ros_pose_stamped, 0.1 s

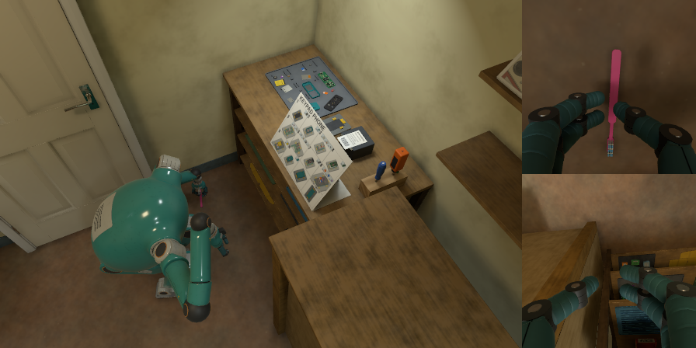R 391 -257 834, 26 1 -96, -23 97 -5, 22, tips 0 -20 145, 12 19 146, -12 19 147. L 196 508 73, -2 0 -100, -100 -3 2, 8, tips 0 13 145, 12 -13 147, -12 -12 147. Base. Camera 502 -942 2275, 4 58 -82, 99 -11 -3
right_pose: {position: {x: 0.3913, y: -0.2565, z: 0.8338}, orientation: {x: -0.120, y: 0.984, z: -0.009, w: 0.132}}
right_gripper: {position: 0.0220}
right_thumb: {thumb_x: 0.0000, thumb_y: -0.0200, thumb_z: 0.1454}
right_index: {index_x: 0.0115, index_y: 0.0193, index_z: 0.1461}
right_middle: {middle_x: -0.0115, middle_y: 0.0190, middle_z: 0.1465}
left_pose: {position: {x: 0.1964, y: 0.5077, z: 0.0733}, orientation: {x: 0.718, y: -0.696, z: -0.005, w: 0.007}}
left_gripper: {position: 0.0085}
left_thumb: {thumb_x: 0.0000, thumb_y: 0.0132, thumb_z: 0.1454}
left_index: {index_x: 0.0115, index_y: -0.0126, index_z: 0.1465}
left_middle: {middle_x: -0.0115, middle_y: -0.0121, middle_z: 0.1467}
base: {forward: 0.0000, left: 0.0000, turn_left: 0.000}

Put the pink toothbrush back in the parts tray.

right_gripper: {position: 0.0222}
right_thumb: {thumb_x: 0.0000, thumb_y: -0.0196, thumb_z: 0.1455}
right_index: {index_x: 0.0115, index_y: 0.0187, index_z: 0.1463}
right_middle: {middle_x: -0.0115, middle_y: 0.0192, middle_z: 0.1466}
left_pose: {position: {x: 0.1959, y: 0.5085, z: 0.0683}, orientation: {x: 0.717, y: -0.697, z: -0.005, w: 0.006}}
left_gripper: {position: 0.0087}
left_thumb: {thumb_x: 0.0000, thumb_y: 0.0128, thumb_z: 0.1452}
left_index: {index_x: 0.0115, index_y: -0.0122, index_z: 0.1460}
left_middle: {middle_x: -0.0115, middle_y: -0.0117, middle_z: 0.1461}
base: {forward: 0.0000, left: 0.0001, turn_left: 0.000}
